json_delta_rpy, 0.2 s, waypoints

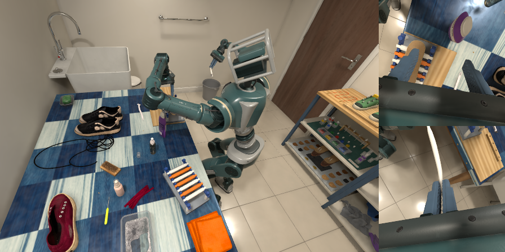R 495 -342 972, -4 68 -73, 64 58 50, 5. L 397 245 988, -24 9 -97, 35 94 0, 77. Base. Camera -272 829 1594, 44 -57 -69, -72 -68 10

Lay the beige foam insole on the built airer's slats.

{"right": {"position": {"x": 0.3, "y": 0.2, "z": -0.1}, "grip": 0.00}, "left": {"position": {"x": 0.3, "y": 0.2, "z": -0.2}}, "base": {"forward": 0.2, "left": 1.5, "turn_left": 5.1}}
